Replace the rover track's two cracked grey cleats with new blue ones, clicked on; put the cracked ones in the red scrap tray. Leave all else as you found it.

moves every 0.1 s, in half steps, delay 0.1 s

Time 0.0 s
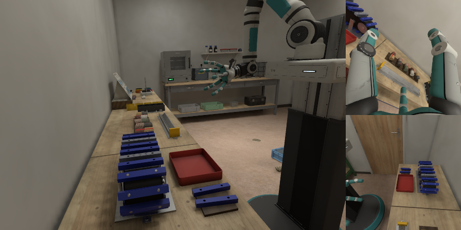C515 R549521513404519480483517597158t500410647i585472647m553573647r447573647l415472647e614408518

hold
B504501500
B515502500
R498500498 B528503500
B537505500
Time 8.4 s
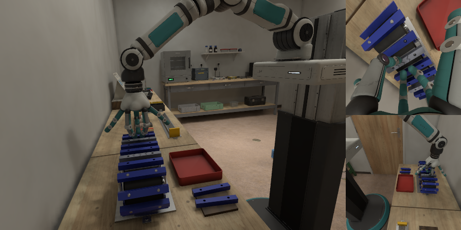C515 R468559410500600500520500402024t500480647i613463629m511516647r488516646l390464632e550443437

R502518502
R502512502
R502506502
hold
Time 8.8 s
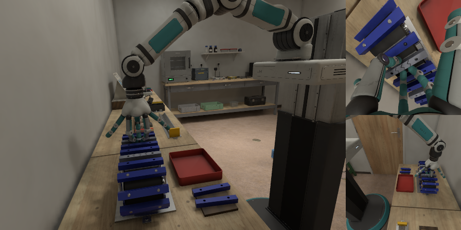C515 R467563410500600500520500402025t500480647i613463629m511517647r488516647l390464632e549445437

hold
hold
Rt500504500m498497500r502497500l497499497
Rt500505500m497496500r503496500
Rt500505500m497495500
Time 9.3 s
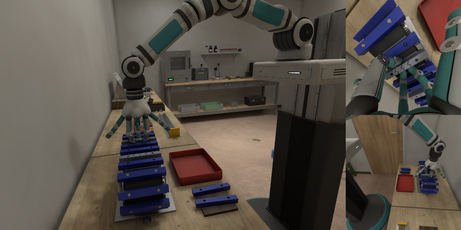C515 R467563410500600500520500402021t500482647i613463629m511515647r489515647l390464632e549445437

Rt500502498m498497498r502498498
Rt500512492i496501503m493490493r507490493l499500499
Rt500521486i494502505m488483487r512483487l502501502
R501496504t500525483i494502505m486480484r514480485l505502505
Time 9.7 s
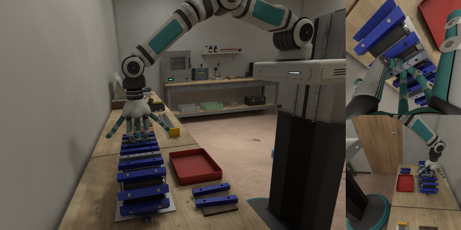C515 R468564410500600500520500402016t500485645i610464632m509514646r491514646l391465633e549445437

R501490504t500526481i494502505m486478483r514479483l506502505
R502482502t500526480i494502505m486478482r514478482l506502505
R502470502i494502504m486477482l505501504
R509456504502498502500i494502504
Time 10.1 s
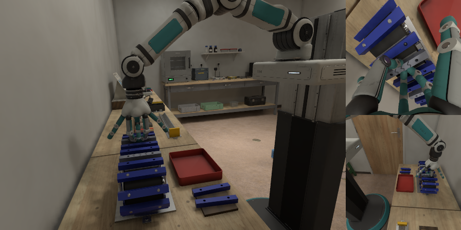C515 R467561410500600500520500402014t500486645i603467637m508514646r491514645l397467638e550443437

R519446506505494503500i494502504m487477482
R537448510513488507500i493502504r513478483l502501501
R556468515522482511500i493502504
R568488515526478512500i493502504
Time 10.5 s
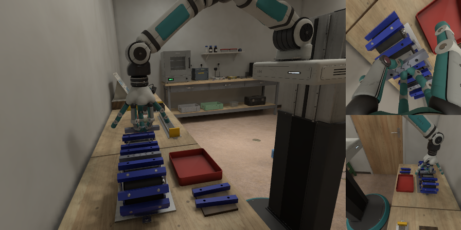C515 R475552412494599509527510404014t500486645i595469642m508514646r491514645l401468640e557430436

R572496518528476512500i495502503l504501502
R572498518528476514500i496502502l505501503
R572500518528478514500
R572502518528478514500m488477482r513477483l505501502
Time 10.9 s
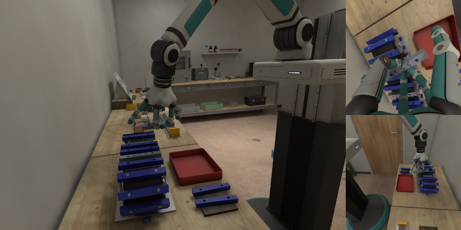C515 R489551416481594527541532415014t500486645i590471645m508514646r491514645l405469642e566420432

R571508520528478514500
R573520520528478512500
R573536520528476512500r512477483l503501501
R567558519526478514500
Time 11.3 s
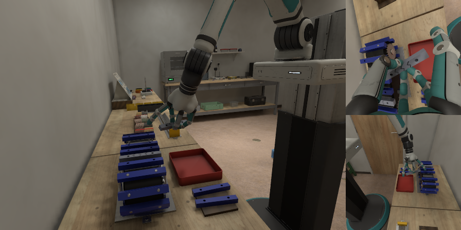C515 R504556421466585540550553431014t500486645i589471645m508513645r491513645l409470644e572417426

R558580517524482513500
R544596514518486510500
R529604508511490507500
R517600506
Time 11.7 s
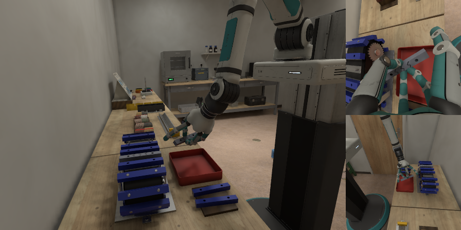C515 R513575423455576547552565445014t500486645i589471645m508513645r491513645l411470645e568431415

R507588504502498500500
R503570503
R502550502t500526481m489476482r512477483
R502528502
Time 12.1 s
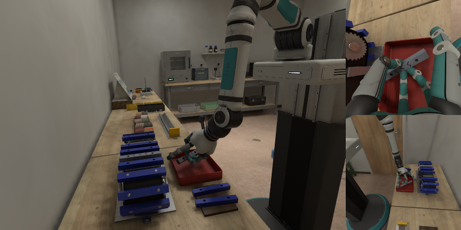C515 R514591424454575547553566446014t500486645i589471645m508513645r491513645l411470645e563445410

hold
hold
hold
hold
R502500502t500514491m494487492r506487492
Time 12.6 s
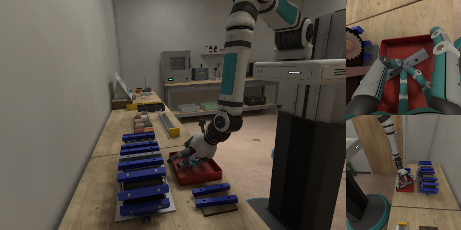C515 R514593424454575547553566446014t500486645i589471645m508513645r491513645l411470645e563447410

R502502502t500500499m500499500r500499500
R502504502t500499500m500501500r500501500
Rm500501500r500501500
R502502502t500501499m501501499r500501499
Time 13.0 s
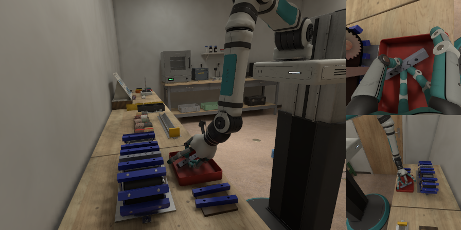C515 R514594424454575547553566446019t500483645i589471645m509515646r491515646l411470645e562447410

Rt500500499i502499499r499501499l498500499
Rt500497500m503503500r497503500
R500492500t500496500m503503500r497503500
R500476500t500497500r498502500
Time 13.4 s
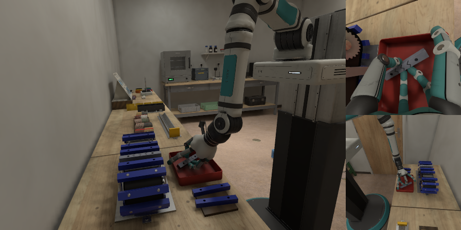C515 R514594424454575547553566446024t500481645i591471644m511517646r488517646l409470644e562447410

R502456500t500498500i508497496r499501500l492497496
R506438491495504497500t500498501i513496493m501501501r499501501l486495492
R509430477487510493500t500498501i513496492m501501501l486496492
R513448462482516490500t500498501i512496491m501500501r499501501l488496491
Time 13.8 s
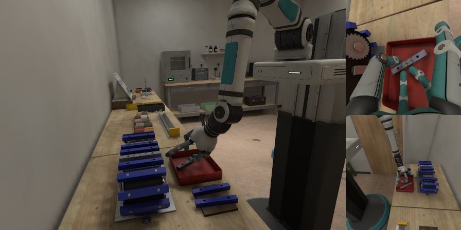C515 R515582421458579545553562442029t500478646i602467638m513519646r487519646l397466638e566436413

R515472452478518489500i509497492l491497493
R514490446474520486500i508497493m501500500r499500500l493498494
R516496446472520486500
R516496448474520486500
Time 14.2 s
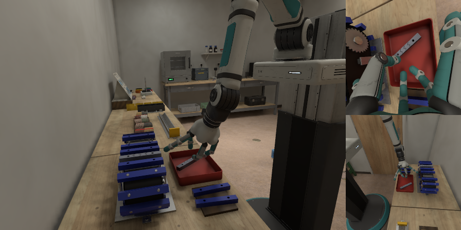C515 R519579409471589535548545425030t500477646i612464630m513519647r486519646l388464630e569430414

R516496448475520484500
R516498446473520484500
R516498448472520486500
R516498448474520486500
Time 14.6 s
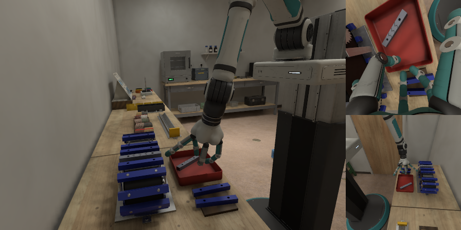C515 R522579397485597521540525412031t500477646i612463629m514519646r486519646l388464630e570429415

R517498451474520486500
R517506451472520486500
R515512452474518486500
R511520468482514490500
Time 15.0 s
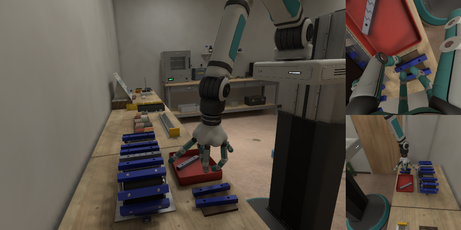C515 R526580385497600505528505404031t500477646i612463629m514519646r486519646l388464630e569430415

R506522483489508493500
R505516495
hold
hold
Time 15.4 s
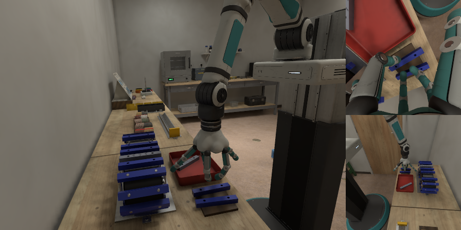C515 R527584383500600500524500403031t500477646i612463629m514519646r486519646l388464630e567433415

hold
R504510493
R504522482500502500500
R503526484
R504526493
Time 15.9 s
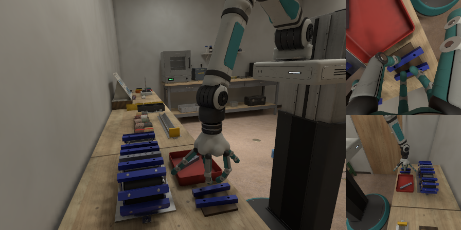C515 R527587380500600500523500403031t500477646i612463629m514519646r486519646l388464630e567437412

R502524498
R503524503
R502518502
R502514502
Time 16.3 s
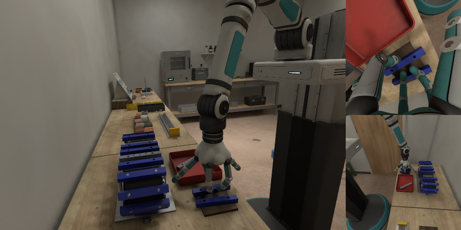C515 R528593379500600500524500403031t500477646i612463629m514519646r486519646l388464630e565441411

hold
R502502502
hold
hold
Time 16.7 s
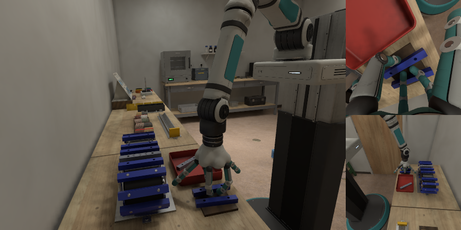C515 R528595379500600500524500403031t500477646i612463629m514519646r486519646l388464630e565442410

hold
Rt500502500m498497500r502498500
Rt500506500m496494500r504495500
Rt500509500m497496500r506492500
Rt500504500m497496500r503496500
Rt500502500m497496500r503496500
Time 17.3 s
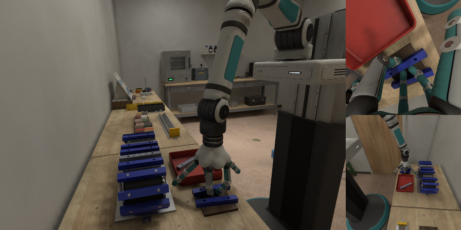C515 R528595379500600500524500403020t500483647i612463629m511515647r490514647l388464630e565442410

Rt500510494i498501502m494491495r506492494l501500501
Rt500521486i494502505m489484488r511484488l504501503
Rt500526481m487481484r513481484l506502505
R500486502t500524483i494502505m488483486r511482486l506502505
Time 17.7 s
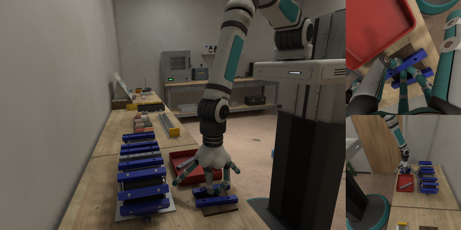C515 R528595379500600500524500403014t500484646i609464632m508512646r492513646l390464632e565442410

R502468502t500526482i494502505m488481486r512481486l506502505
R502442502t500527480i494502505m488480484r512479484l506502505
R502418502t500528479i494502504m487479483r512478483l506502504
R498402502t500528480i494502504l506502504
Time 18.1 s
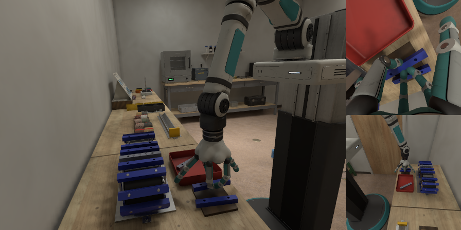C515 R528586380500600500523500403014t500485645i603467638m508512645r492512645l397467637e568433413

R495398505i494502504m488479484l506502504
R483400511i493502504l507502504
R469404518
R453416526
